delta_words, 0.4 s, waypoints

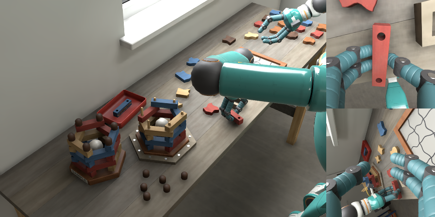R 385 727 1297, -86 51 -8, 51 86 4, 28, tips 0 -23 146, 12 22 147, -12 22 147. L 248 896 1023, -1 100 0, 82 0 57, 14, tips 0 15 144, 12 -16 145, -12 -16 145. Base. Camera 924, 0 65 76, 100 0 0

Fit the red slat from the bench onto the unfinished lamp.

R right 0t500500500i500500500m500500500 L left 45 up 70 near 18 cw 2 close 14t500476486i500521491m500521491
